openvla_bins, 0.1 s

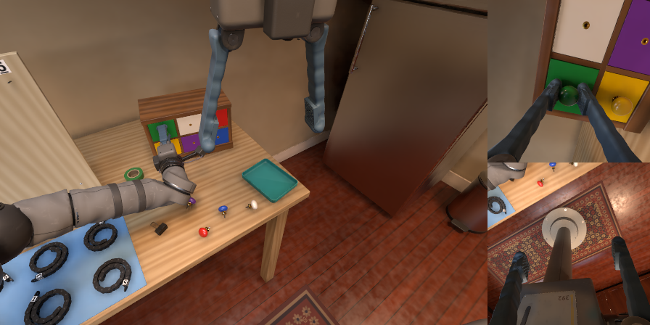R 24 -42 293, 0 71 70, 96 -19 19, 124. L -262 -96 784, -36 -65 67, 7 70 72, 22. Camera 1430, 0 -71 -70

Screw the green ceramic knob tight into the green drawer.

128 128 128 128 128 128 255 128 128 128 127 126 130 26
